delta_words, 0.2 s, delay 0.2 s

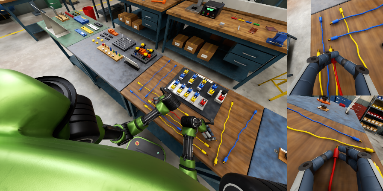R 465 702 95, 72 43 -54, -41 -36 -83, 13, tips 0 -15 145, 12 16 146, -12 16 146. L 92 655 354, -51 78 37, 80 27 54, 0, tips 0 8 143, 12 1 143, -12 -14 146. Base. Head 22 59. Camera 719, 0 86 51, 100 0 0

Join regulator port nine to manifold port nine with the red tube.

R left 1 down 4 near 1 tipleft 1 open 6t500494502i500500500m500500500 L right 0 open 1t500492496i500502499m500515494 B500500500
